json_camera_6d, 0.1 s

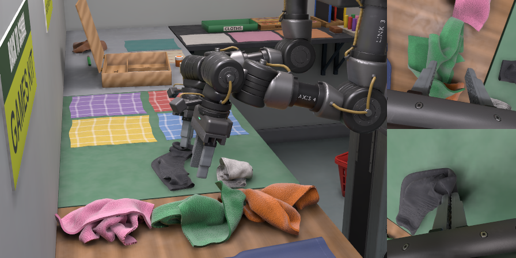R -22 39 1654, -16 98 6, 51 3 86, 3. L 12 81 1268, -22 93 28, -24 -33 91, 48. Base. Camera 1437, -1 -94 -34
{"right": {"position": [-0.022, 0.039, 1.654], "rotation": [-0.844, -0.170, 0.509, 0.512, 0.031, 0.859], "gripper": 0.003}, "left": {"position": [0.012, 0.081, 1.268], "rotation": [-0.945, -0.139, -0.296, -0.237, -0.329, 0.914], "gripper": 0.048}, "base": [0.000, 0.000, 0.000]}

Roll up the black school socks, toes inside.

{"right": {"position": [-0.019, 0.043, 1.659], "rotation": [-0.844, -0.174, 0.507, 0.499, 0.091, 0.862], "gripper": 0.001}, "left": {"position": [0.012, 0.081, 1.267], "rotation": [-0.945, -0.140, -0.296, -0.237, -0.329, 0.914], "gripper": 0.049}, "base": [0.000, 0.000, -0.001]}
